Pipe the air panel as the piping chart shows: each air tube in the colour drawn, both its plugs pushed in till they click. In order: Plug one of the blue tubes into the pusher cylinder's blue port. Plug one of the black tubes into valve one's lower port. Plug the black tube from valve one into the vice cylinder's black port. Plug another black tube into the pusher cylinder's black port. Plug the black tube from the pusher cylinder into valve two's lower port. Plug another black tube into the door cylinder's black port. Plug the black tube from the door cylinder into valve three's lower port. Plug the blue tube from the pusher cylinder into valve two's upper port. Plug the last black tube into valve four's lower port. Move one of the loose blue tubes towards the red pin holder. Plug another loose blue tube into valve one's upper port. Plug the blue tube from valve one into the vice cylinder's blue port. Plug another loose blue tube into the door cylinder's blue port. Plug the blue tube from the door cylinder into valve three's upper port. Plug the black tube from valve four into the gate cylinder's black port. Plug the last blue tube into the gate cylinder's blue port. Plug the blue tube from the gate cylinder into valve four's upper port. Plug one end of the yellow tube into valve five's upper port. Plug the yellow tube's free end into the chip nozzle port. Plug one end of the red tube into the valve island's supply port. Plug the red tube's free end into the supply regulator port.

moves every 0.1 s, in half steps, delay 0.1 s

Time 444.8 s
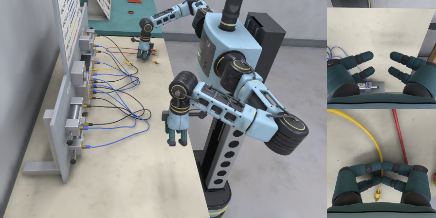C540 R492711611500600500536500593000t519493607i519507607m481506608r481493607e561627629 L525661402500600500512500401028t519522609i519478609m481478609r481522609e596621377

Rt500488502i500512502m500513501r500489501
Ri500509502
Ri500503501m500505501r500497501
Rm500501501
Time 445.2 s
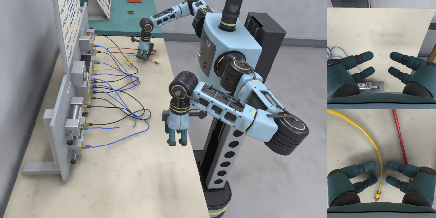C540 R492711611500600500536500593019t519482609i519517609m481518609r481483609e561627629 L525661402500600500512500401028t519522609i519478609m481478609r481522609e596621377

Ri500499500m500499500r500501500
R500498500t500503498i500495497m500495497r500505497
R504498499500502500500t500506497i500491495m500491495r500509495
R507496497500504500500t500507496i500490494m500490494r500510494
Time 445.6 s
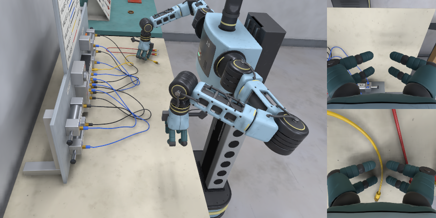C540 R492711611500600500537500593012t519485607i519513607m481514607r481487607e561627629 L525661402500600500512500401028t519522609i519478609m481478609r481522609e596621377

R517498492500510500500t500499502i500504503m500503503r500496503
R526498487500516500500i500507504m500506504r500493504
R533500484500520500500
R537500483500522500500
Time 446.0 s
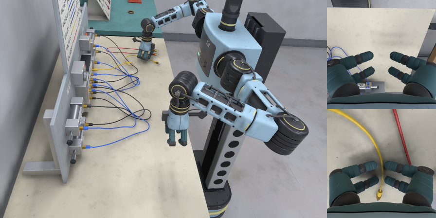C540 R496711609500600500544500590015t519484609i519515608m481515608r481485608e564627629 L525661402500600500512500401028t519522609i519478609m481478609r481522609e596621377

R533500484500520500500
R527500486500516500500
R518498491499510498500
R509498495499506498500
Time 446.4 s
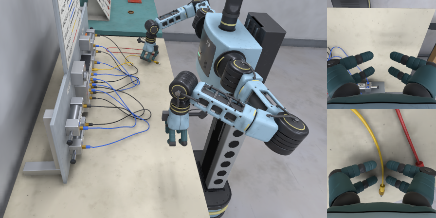C540 R501711607500600500553500585017t519484609i519516609m481516609r481484609e569628628 L525661402500600500512500401028t519522609i519478609m481478609r481522609e596621377

hold
hold
hold
hold
hold
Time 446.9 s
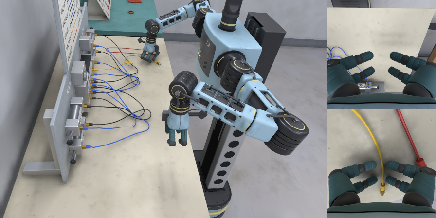C540 R501711606500600500554500584017t519484609i519516609m481516609r481484609e569628628 L525661402500600500512500401028t519522609i519478609m481478609r481522609e596621377

hold
R513504500501506502500t500504500i500497500m500497500r500503500
R522506498501512502500t500505500i500495500m500495500r500505500
R522506498501512502500t500505500
R513504500500508500500t500505500i500495500m500496500r500505500
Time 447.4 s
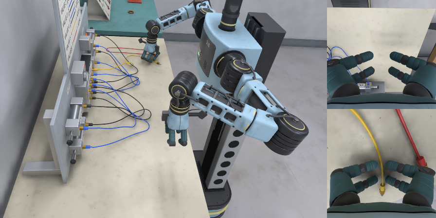C540 R502711606500600500556500583011t519487609i519514609m481514609r481486609e570628628 L525661402500600500512500401028t519522609i519478609m481478609r481522609e596621377

Rt500505501i500496501m500496501r500504501
Rt500505501i500496501m500496501r500504501
Rt500505501i500496501m500496501r500504501
R503502500t500505500i500495500m500495500r500505500
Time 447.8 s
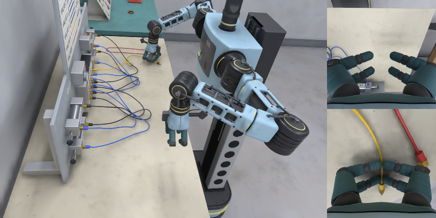C540 R504711606499600500559500581000t519494609i519509609m481509609r481491609e572628628 L525661402500600500512500401028t519522609i519478609m481478609r481522609e596621377

R503494500t500505500i500495500m500495500r500505500
R504482502t500501499i500499499m500494499r500506499
R507454505500496500500t500505496i500494495m500494495r500506495
R509424505500492500500t500511490i500484486m500485486r500515486
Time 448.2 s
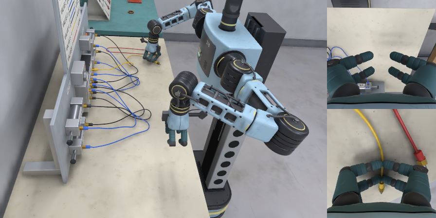C540 R504709606500600500559500581000t519495611i519509611m481507611r481493611e573628628 L525661402500600500512500401028t519522609i519478609m481478609r481522609e596621377

R516394507500488500500t500515485i500478478m500479477r500521477e545502489
R518374506500482500500t500516484i500477476m500478476r500522476e541508487
R513366497500466497500t500515485r500521477e526506494
R505372483500446497500i500478477m500480478e497506500
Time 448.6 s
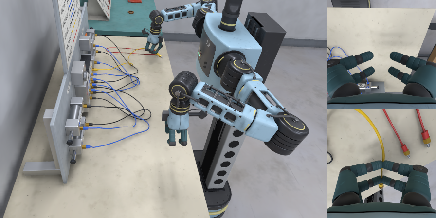C540 R506691607499600500552501585000t519496609i519507609m481505609r481495609e581629626 L525661402500600500512500401028t519522609i519478609m481478609r481522609e596621377

R491394463500424497500
R480418447500408497500
R470442434500398497500
R468456428500396497500
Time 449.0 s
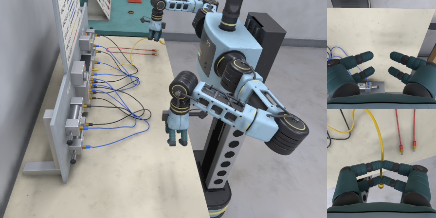C540 R505673601499600500510500600000t519496609i519507609m481505609r481495609e574627627 L525661402500600500512500401028t519522609i519478609m481478609r481522609e596621377

R466466425499396498500
R466470425499396498500r500520478
R464470426498394501500
R464470426498394501500
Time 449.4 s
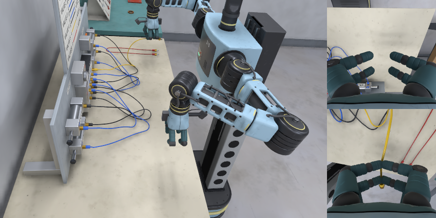C540 R498667588500600501450499586000t519496609i519507609m481505609r481495609e560623629 L525661402500600500512500401028t519522609i519478609m481478609r481522609e596621377

R467470427500394500500
R470472427502396499500
R471472429502396499500i500479478
R472474430502394499500
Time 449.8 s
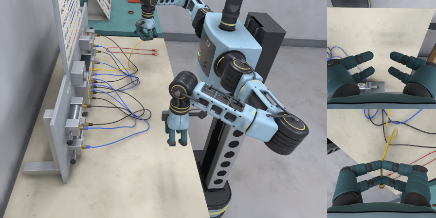C540 R492662576500600502408499539000t519496609i519507609m481505609r481495609e545619627 L525661402500600500512500401028t519522609i519478609m481478609r481522609e596621377

R473474432502394499500e422472470
R475474433503394500500e429466469
R477474433504394502500
R479474435505392503500
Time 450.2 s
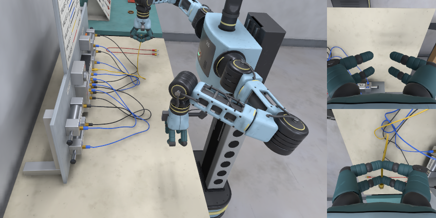C540 R487658564499600503403500476000t519496609i519507609m481505609r481495609e532613621 L525661402500600500512500401028t519522609i519478609m481478609r481522609e596621377

R479476435505392503500
R479476435504392505500
R477476436504394505500
R474476436502394506500
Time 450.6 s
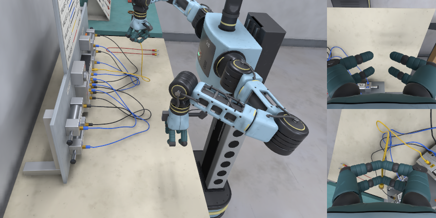C540 R483654552495600505437500422000t519496609i519507608m481505609r481495609e522610615 L525661402500600500512500401028t519522609i519478609m481478609r481522609e596621377

R463478438501394507500e456480458
R447482437501400507500
R419492447501420507500
R395502459499446506500
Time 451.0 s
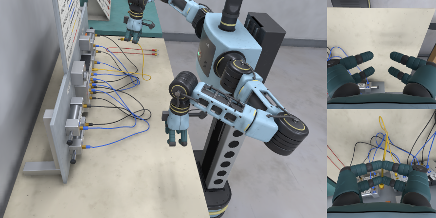C540 R476650541490599501494501400000t519496609i519506608m481505609r481496608e513607607 L525661402500600500512500401028t519522609i519478609m481478609r481522609e596621377

R386518473498472504500
R398528485
R425530493
R452526498
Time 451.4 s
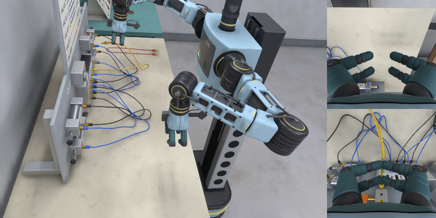C540 R457653535489599499512500401000t519496609i519506608m481505609r481496608e506609598 L525661402500600500512500401028t519522609i519478609m481478609r481522609e596621377

R477516500
hold
hold
hold
